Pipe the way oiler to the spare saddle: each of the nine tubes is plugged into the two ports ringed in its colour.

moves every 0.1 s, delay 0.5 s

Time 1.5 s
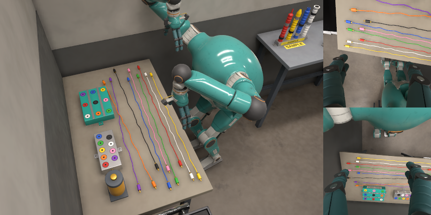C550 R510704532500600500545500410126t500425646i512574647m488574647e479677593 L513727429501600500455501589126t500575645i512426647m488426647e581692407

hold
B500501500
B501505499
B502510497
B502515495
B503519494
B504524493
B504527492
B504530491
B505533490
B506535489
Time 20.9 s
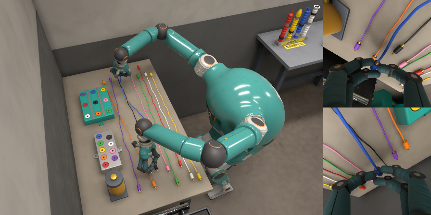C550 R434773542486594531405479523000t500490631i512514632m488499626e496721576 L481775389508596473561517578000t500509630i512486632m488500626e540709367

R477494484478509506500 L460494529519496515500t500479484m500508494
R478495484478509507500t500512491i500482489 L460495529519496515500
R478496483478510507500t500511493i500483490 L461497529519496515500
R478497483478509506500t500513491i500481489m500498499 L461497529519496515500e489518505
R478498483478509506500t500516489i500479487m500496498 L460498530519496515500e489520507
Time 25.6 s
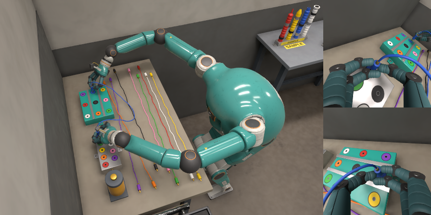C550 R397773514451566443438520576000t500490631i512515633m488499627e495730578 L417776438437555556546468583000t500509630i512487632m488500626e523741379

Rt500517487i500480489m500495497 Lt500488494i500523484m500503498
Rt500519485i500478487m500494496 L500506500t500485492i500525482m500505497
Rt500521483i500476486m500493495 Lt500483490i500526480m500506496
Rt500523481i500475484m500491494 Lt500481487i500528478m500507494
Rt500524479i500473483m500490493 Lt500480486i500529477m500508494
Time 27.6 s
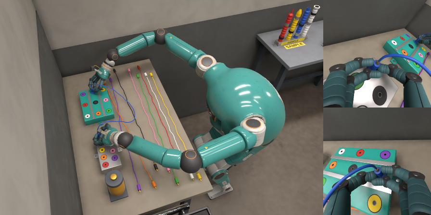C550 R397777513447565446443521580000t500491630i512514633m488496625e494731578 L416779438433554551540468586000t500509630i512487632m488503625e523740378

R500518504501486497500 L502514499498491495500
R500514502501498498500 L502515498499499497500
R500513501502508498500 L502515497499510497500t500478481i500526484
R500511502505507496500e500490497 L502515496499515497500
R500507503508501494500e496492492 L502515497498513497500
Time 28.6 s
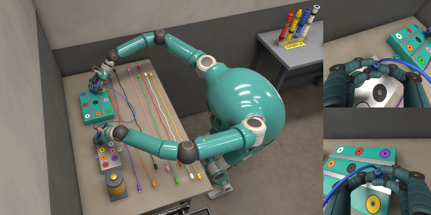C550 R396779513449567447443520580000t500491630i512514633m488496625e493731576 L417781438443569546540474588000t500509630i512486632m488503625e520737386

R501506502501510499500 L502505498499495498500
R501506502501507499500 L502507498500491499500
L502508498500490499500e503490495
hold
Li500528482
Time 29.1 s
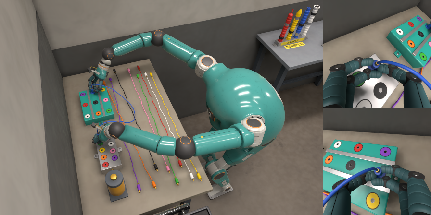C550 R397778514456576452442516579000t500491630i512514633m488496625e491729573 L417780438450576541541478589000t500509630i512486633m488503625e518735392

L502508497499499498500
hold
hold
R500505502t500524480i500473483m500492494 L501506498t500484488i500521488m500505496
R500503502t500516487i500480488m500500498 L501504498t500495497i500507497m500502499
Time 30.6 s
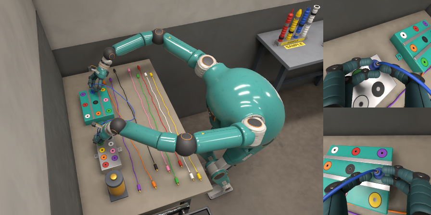C550 R397775515452577458450515585020t500480629i512518630m488516630e492727573 L417778437447577534529479593007t500514630i512481633m488498626e518730391

R510500528524487494500 L538502480481508484500
R510502528524487494500 L538503480481508484500
R510504528523488493500 L538504481482508484500
R510504528523487493500 L538505482482508484500
R510505528523487494500 L538506481481508484500
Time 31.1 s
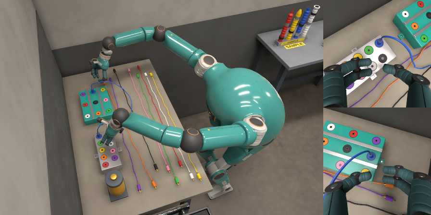C550 R404767527464590476436494576021t500480629i512519630m488518631e493723573 L434769428466592519536494593021t500520629i512481631m488483630e522718388

R510506527523487494500 L538506481481507484500e502489507
R510507527523487494500 L537507481481507484500
R511507527523487495500 L537508481482508484500
R511508527523488495500 L538509481482508484500
R511509527523488494500 L538509481482507484500
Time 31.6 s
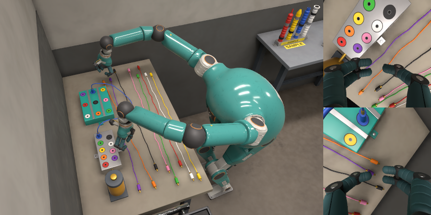C550 R410769543476597510418474551021t500480629i512519630m488518631e492719569 L455771416494599488550513585021t500519629i512482631m488482630e525712389

R510512526523487494500e503499504 L536511482482507485500
R509515525523488494500e504501505 L533514484483507486500
R508518519519490495500 L525518488487505489500
R506521513514492496500 L515519493491503492500
R503514507507495498500 L506513497
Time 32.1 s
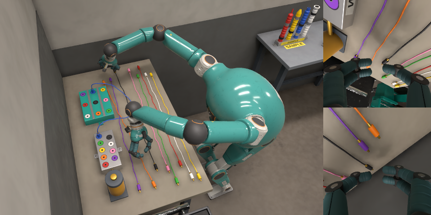C550 R416773559479587545407468517021t500480629i512519630m488518631e492720570 L476775405518587454567523570021t500519629i512482631m488482630e526708391

hold
R500500500500500500500
R500500499 L500500500
R500502499 L499502500
R500510499 L499510502
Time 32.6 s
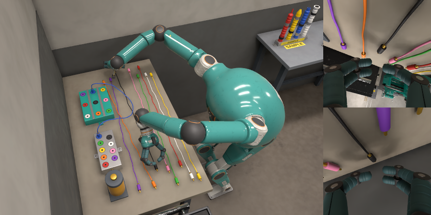C550 R420781570475569568404476489021t500480629i512519630m488518631e493722573 L490782398528569433578524557021t500519629i512482631m488482630e524710392

R500518500 L498518504500501499500
R500519500 L498519503
R500516500500501500500 L498516502
R500511500 L500511501
R500507500 L500507500
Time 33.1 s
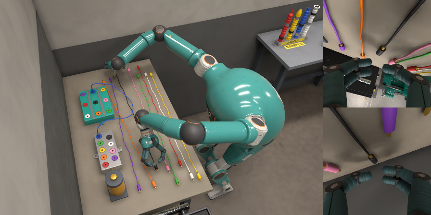C550 R420782570475568568404476488021t500480629i512519630m488518631e493722573 L490784398528569433578524558021t500519629i512482631m488482630e524711392

L500504499
R500503500 L500504499
Rt500500501
Lt500501501
Rt500504501i500496501m500496500 Lt500496501i500504500m500504500
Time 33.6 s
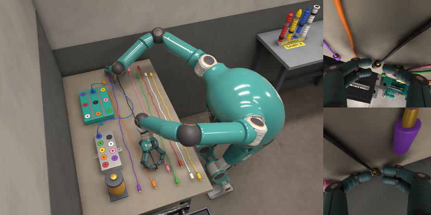C550 R420790570475568569404476489021t500480629i512519630m488518631e491725572 L489791399528568433579523557020t500519629i512482631m488482630e521716394

R499502500t500505500m500495500 L500503500i500505500
R499501500i500495500m500495500 L499502499499500501500t500496500i500505500m500505500
Rt500503500i500495500m500495500 Lt500496500i500505500m500505500
R500502501t500503500i500495500m500495500 L500503500i500505500m500505500
R500503501t500503500i500495500m500495500 Lt500497500i500505500m500505500
Rt500498500i500497500m500495500 L501504501t500499500i500505500m500505500
R501503501i500499500m500495500 Lt500502500i500501500m500505500
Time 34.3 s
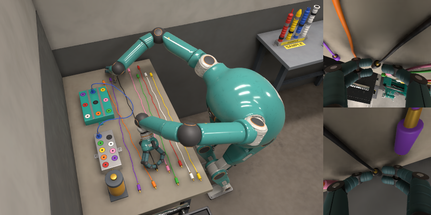C550 R420790570475569568403476489015t500484630i512517631m488515631e491725571 L489791399529569433579523557015t500516629i512483631m488485630e521716394

Rt500504497i500496498m500497498 Lt500501500m500499500
Rt500514491i500488493m500491493 L501503500t500491494i500508496m500505496
Rt500521485i500481489m500486489 Lt500482488i500516492m500512492
Rt500521484i500479487m500487490 Lt500479484i500521488m500517488
Rt500519486i500477487m500490494 Li500522487m500511493
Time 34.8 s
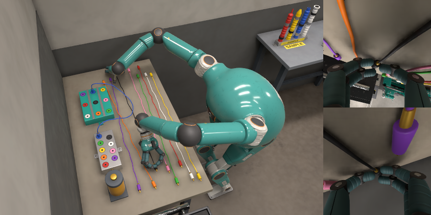C550 R419790570475568568404475489007t500487630i512514631m488508631e491725572 L489791399528568432578525557007t500512630i512485631m488492630e521716394

Rt500519486 Lt500482486i500524487m500510493
Ri500476486m500490493 Lt500482486m500510493
Rt500519486i500475486m500490493 L500502500t500481486m500510493
L500501500i500525486m500511493
hold
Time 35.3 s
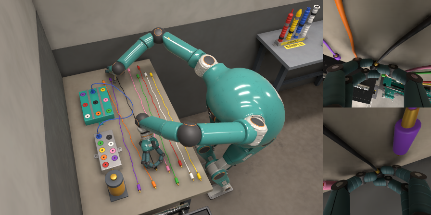C550 R420790570475568568404476489000t500491627i512515630m488499625e492725572 L489792399528568433579524557000t500508627i512484630m488500626e521716394

Rt500520485i500474485m500490492
Lt500481485i500526485m500510492
hold
R500502501 L500501500
R499494500 L500494500e502494501
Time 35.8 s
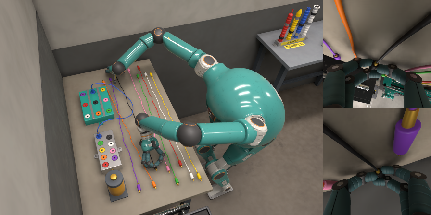C550 R420790570475568568404476489000t500492628i512515631m488498627e492725572 L489791399528568433579524557000t500507628i512484631m488502627e521716394

R499483499500500500500i500473484m500489492 L498485500501500500500e505487501
R498471493492504502500t500519486m500490492 L494475501506499503500t500482487i500525485m500508493
R497465487484508503500t500516488i500476486m500492494e506486502 L489471502512498507500t500485490i500522488m500506495
R494466478479510504500t500515489i500477486m500494494 L481473504516497510500t500486491
R492471470477510504500t500517487i500476485m500492493 L474477506519497511500
R492476466476511504500t500519485i500474483m500490491 L470483508520497511500
R492477465476511504500t500520484i500473482 L468487508520497512500
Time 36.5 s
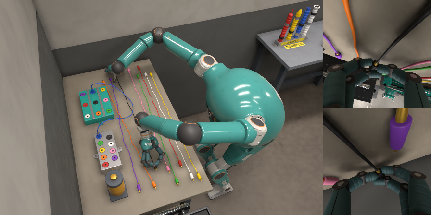C550 R419787570475569568404476489000t500492628i512515632m488498627e492724572 L488789399528569433579524557000t500508628i512484631m488503627e522714394

R491479465477511505500 L467489508519497512500
R491480464477511505500 L467489508519497512500
R492482464476511505500 L467489509520497512500
R492483463476510505500 L468490509520497512500
R492484463477510504500e499496496 L468490510520497512500t500485490i500522487
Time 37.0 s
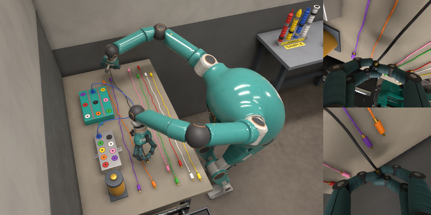C550 R417771557479588542406470516000t500492629i512515632m488497627e493718571 L477776403517589458572518567000t500508629i512485632m488503627e528707386

R491485462477511504500 L469491513520497512500
R491487461476511505500 L470491515520497513500t500486491
R492490461476511505500 L471491517519497513500t500484489i500523486m500507494
R492492461476510505500 L474491519519497512500t500485490
R492492460476510505500 L476493522520497512500e499511493
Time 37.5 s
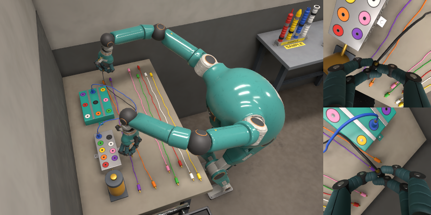C550 R412760536476597504415477547000t500492629i512515632m488497627e492717568 L459770408497600494565506576000t500508629i512485632m488503627e529711381

R492493460476511505500 L478494525520497512500t500484489i500524485
R492496460476511505500 L482495529520497512500t500482487i500525483m500509492
R493508465476510505500e502508508 L484498530520497512500t500480485i500527482m500511491
R495522472477510504500 L485502529520497512500
R498534485483507503500 L488513522519497511500t500481485
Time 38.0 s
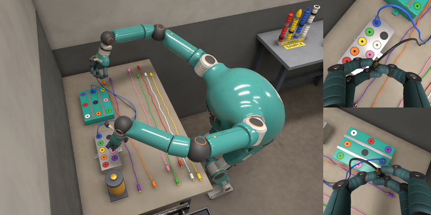C550 R407753514465588469428496569000t500492629i512515632m488497627e492718568 L442765418475592529561492579000t500507629i512485632m488503627e528718377

R500542495489504503500 L492526514516498510500i500527481
R500539500t500521482i500474485m500489491 L496529507510499506500
R501531500 L499524503t500483487i500525483m500508492
R500517500500500500500 L501514501t500486491i500523486m500506495
R500506500 L501506500t500487492i500522486m500505495
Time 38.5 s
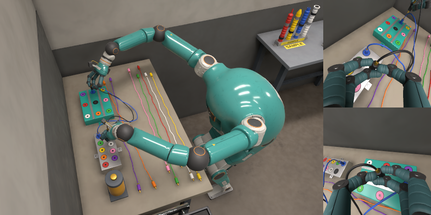C550 R403755493450565443442524578000t500492629i512515632m488497627e492722572 L432763434454568557560476577000t500507629i512485632m488503627e528727373

R500500500
hold
hold
hold
hold
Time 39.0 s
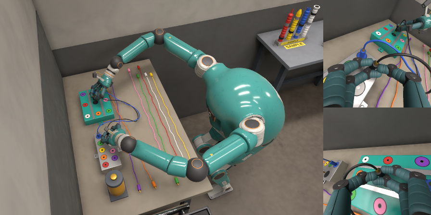C550 R403772492446558439445530578000t500493629i512515632m488497627e493729574 L430775438447554566561470574000t500507629i512485632m488503627e529740369

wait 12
Li500523485
hold
hold
hold
hold
hold
hold
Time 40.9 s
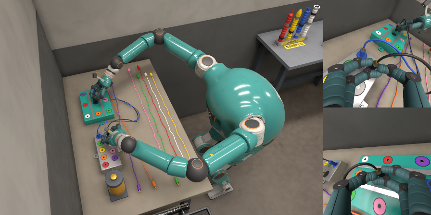C550 R403772492446558439445530578000t500493629i512515632m488497627e493729574 L430775438448554566561470574000t500507629i512485632m488503628e529740369

hold
hold
hold
hold
hold
hold
hold
Lt500488493i500523484
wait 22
Lt500488494i500523483
hold
hold
hold
hold
hold
hold
hold
hold
hold
hold
hold
hold
hold
hold
hold
hold
hold
hold
hold
Li500524482
hold
hold
hold
hold
hold
hold
hold
hold
hold
hold
hold
hold
hold
Lt500489495
hold
hold
hold
hold
R501502501496500499500 L500502500500499497500
R502504502494500498500 L500503500500499494500
R502504503496500498500 L500503500
R501503501498500500500 L500502499
R500504500 L501504499
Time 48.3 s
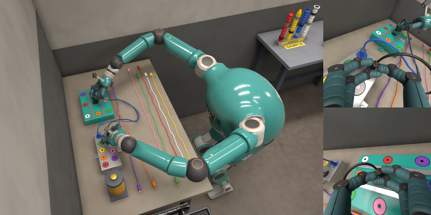C550 R403772492446558439445530578000t500493629i512515632m488497627e493729574 L430775438448554566561470574000t500508629i512485632m488503628e529740369

R500505500 L500505500
R500507500 L500507500
R500509500 L500508500
L500508500t500486493i500525479m500507493
L500506500500501499500t500484492i500527478m500509492
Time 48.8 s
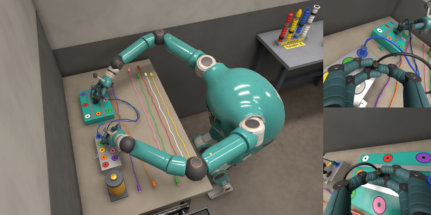C550 R403774493447555435445536576000t500493629i512515632m488497627e493730576 L430777438450557565558467574000t500508629i512485632m488503628e528740370

Lt500482489i500528476m500511490
L500504500500500499500
hold
hold
hold
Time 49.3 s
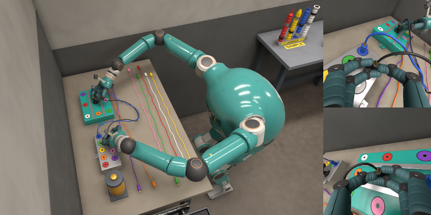C550 R403776493447555435445536575000t500493629i512515632m488497627e493731576 L430779438450557565559467574000t500508629i512485631m488503628e528741370

hold
hold
hold
hold
hold
hold
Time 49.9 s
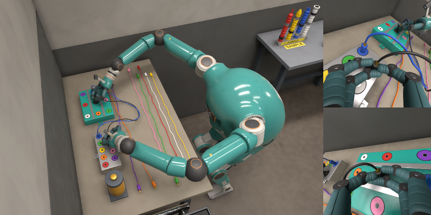C550 R403776493447555435445536575000t500493629i512515632m488497627e493732576 L430779437450557566559466574000t500508629i512485631m488503628e528742370

hold
hold
hold
hold
hold
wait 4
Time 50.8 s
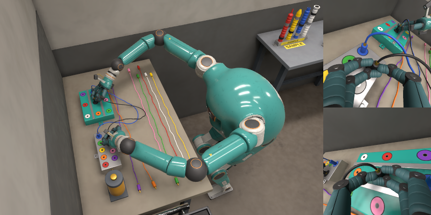C550 R403776493447555435445536575000t500493629i512515632m488497627e493732576 L430779437450557566559466574000t500508629i512485631m488503628e528742370

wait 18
R500506501501497498500 L499507500500503498500
R500510501501496498500 L499510499500504498500t500482490i500528475
R499513500501503498500e499496497 L499512500499497498500
R500514499501510499500e500486496 L499513500499490498500
R500513500500508499500 L500513500500492499500
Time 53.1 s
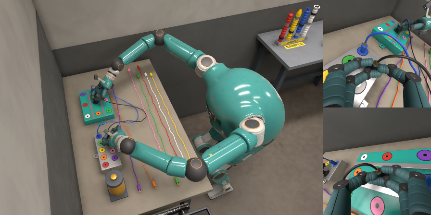C550 R403776493447555435445536575000t500493629i512515632m488497627e493732576 L430779437450557565559466574000t500508629i512485631m488503628e528742370

R500512500500503498500
hold
hold
hold
R501513500505503494500 L499513500496497494500
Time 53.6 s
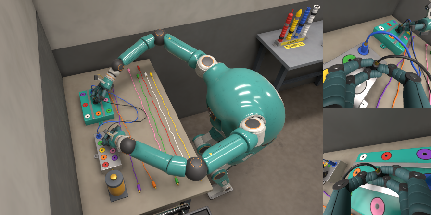C550 R403777493444555438448536578000t500493629i512515632m488496627e493729575 L430779437448557563555466576000t500508629i512485631m488503628e528740370

R501513501510505491500 L499514501492495491500
R500513502512502489500 L499512500490499491500
R501512503511498490500 L501511499490503491500
R502512502507503493500 L501510498490500491500
R501514502504509495500 L501510499490496491500
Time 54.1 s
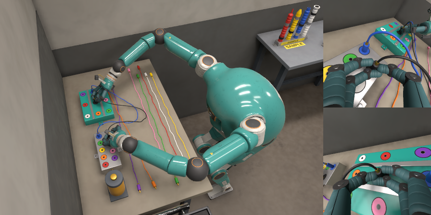C550 R403777493443555440451536579000t500493629i512515632m488496627e493729575 L430779437446557562553466578000t500508629i512485631m488503628e528740370

R502515503502503497500e498498496 L501511499494494493500
R502516504502492497500 L501511498497494496500e499492505
R502516505502486497500 L501512497499502498500e499501501
R501514505502485497500 L501510497499510498500
R501506504505492495500 L501504497499512497500
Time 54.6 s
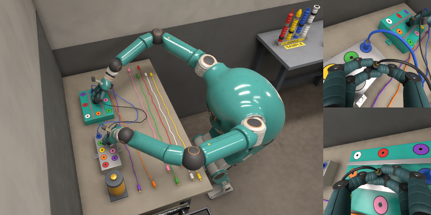C550 R403778493447570452460529587000t500493628i512515632m488496627e490725569 L430780438453574549546473584000t500508629i512485631m488503628e525732377

R501499503507500494500 L502499498499510497500
R501501503505505496500 L501501498499503499500
R501504502502507498500 L501505499500496500500
R501506502500509499500 L501506499500492499500
R502507502500510499500 L501507499500490498500
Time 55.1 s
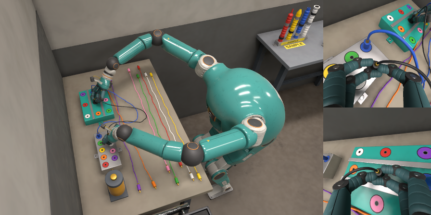C550 R403778493456571445447529580000t500493629i512515632m488496627e489727569 L430780437457576548549475583000t500508630i512485631m488504628e523729380

R502507502501507499500 L501507499499493499500
L502507499499497499500
hold
hold
L502505498500504498500
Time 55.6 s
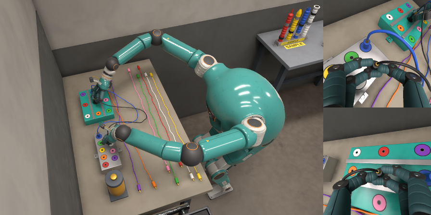C550 R403778493454575453457527586000t500493629i512515633m488496627e488724566 L430780437457577548548474584000t500508630i512485631m488504628e523730380

L502504497499509498500
L502506497498512497500
L502508497496510497500
L502511497496501496500
L502513498496492496500
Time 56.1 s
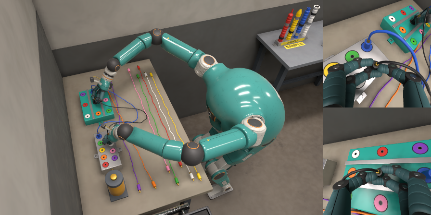C550 R403778493452575455460527588000t500493629i512515633m488496627e489723566 L430780437455577546545475586000t500508630i512485631m488504628e524728380

L503514498497486496500
L503515498498486497500t500478481i500524486
L503515497499497497500
L503514496499507497500
R501507502501501498500 L502512496499504497500
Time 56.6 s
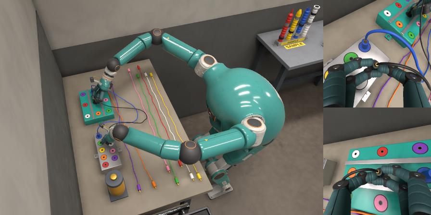C550 R403778493452575455460527588000t500493629i512515633m488496627e489723566 L430780437462579547553477582000t500508630i512485631m488504628e522731383

L502510497499497497500
L502510496499496497500
L502510496
hold
L502510496500499498500
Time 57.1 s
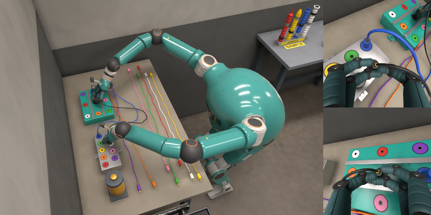C550 R403778493452575455460527588000t500493629i512515633m488496627e489723566 L430781437459580543547478586000t500508629i512485631m488504627e522728383

hold
hold
R501505502i500476485 L502507497t500480483i500523486m500509491
R500503502t500514488i500480488m500497495 L501505497t500486489i500519490m500502496
R500500502t500500497i500492495m500511501 L500502498t500500497i500507496m500489501
R499497502t500490501i500502498m500517503 L500499497499499498500t500511501i500499499m500483503
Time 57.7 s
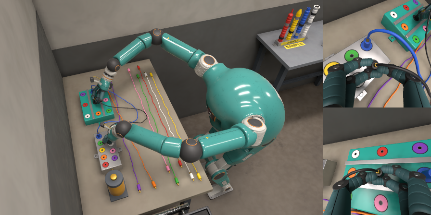C550 R403778493452575455460527588000t500493629i512515633m488496627e489723566 L430781438458580542543477587000t500507628i512484631m488504627e522727383

R499493502t500488501i500503498m500518503 L499495497t500512502i500497499m500482504
R499488501t500489502i500504499m500514503 L500490498t500511502m500486503
R502479503t500495501m500510502e504490502 L504480496t500505501
R505469505t500499500i500501500m500506501 L508471492499501499500t500501500
R508458508503498499500m500502500 L517466486494503496500
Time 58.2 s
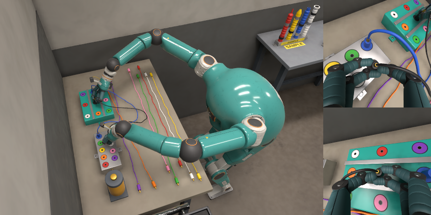C550 R403778493453576456461527588000t500491628i512515632m488501627e488723566 L430781437459581541542477588000t500509628i512485631m488499627e522727383

R511455512506496498500t500501500 L526468482488504493500t500499500
R517461519512492495500m500499500 L534479477484505490500e512470499
R523474526518487492500 L540492474483507488500
R527489531520485491500 L542500472482507488500
R529501534520485492500e506491504 L542504472482507488500
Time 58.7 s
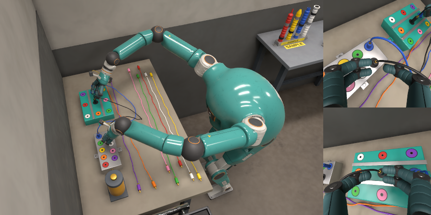C550 R405767495453577456461526588021t500480630i512518631m488519631e490720567 L432771434460583540542478588021t500520630i512482631m488482631e524723382

R529507536521485492500 L542506474482506488500
R530509535521485491500 L542507474481506488500
R530511534521485491500 L542507473481507488500
R529513535521485491500 L542508473482507488500e511488495
R529515534521485491500 L542509474482506488500e511489496
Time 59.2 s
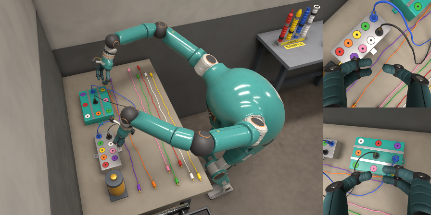C550 R417753508470591471445508583020t500481630i512518631m488518631e493714568 L453764420480597516550496587021t500520630i512482631m488482631e531709379

R529517533520485492500 L542510474482506488500e509492496
R529518532520485492500 L542512474482506488500e508494496
R528519532520485491500 L542512474482506488500e507495496
R528521531521485491500 L542513474482507488500e505497496
R528523531521486492500 L541514474482506488500e503499497
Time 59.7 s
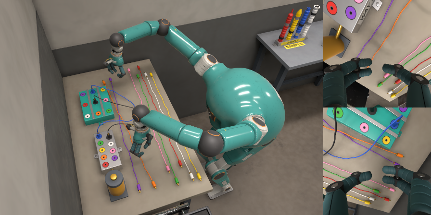C550 R433759528488599503423489563020t500481630i512518631m488518631e497712573 L476767405501599483561513578021t500520630i512482631m488482631e537702375

R527524529520486492500 L539516475483506488500e501501498
R524525527518487492500 L535517478485505489500e498504499
R517525519514490494500 L525519485488504492500e494507501
R510524511509493496500 L515521491492503495500e491509503
R505515505505496498500 L506514496
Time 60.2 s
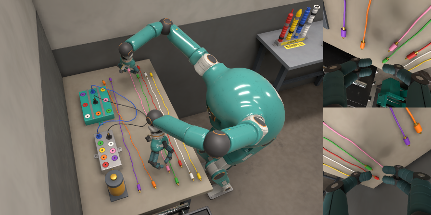C550 R449769547497592538407483533020t500481630i512518631m488518631e501715579 L499773390517585450574522564021t500520630i512482631m488482631e542699372

L501504499499500499500
hold
hold
R499510499 L499510502
R500519499 L499519504
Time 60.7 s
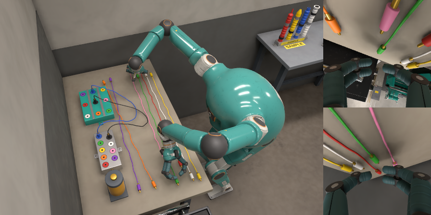C550 R458782558496580560401487511020t500481630i512518631m488518631e503719583 L514782380524569431582524552021t500520630i512482631m488482631e541702372

R500520500 L499520503
R500515500 L499516502
R500511500 L500511501
R500507500 L500507500
R500503500 L500504500
